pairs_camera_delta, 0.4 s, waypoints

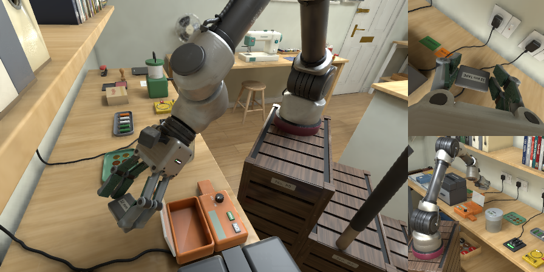R -142 120 357, -59 80 -11, -69 -44 57, 69. Camera 480, 4 -83 -56

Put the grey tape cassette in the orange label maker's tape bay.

position x=+91 y=-11 z=+13 rotation rx=-1.9 ry=+11.2 rz=+6.0 grip=-3
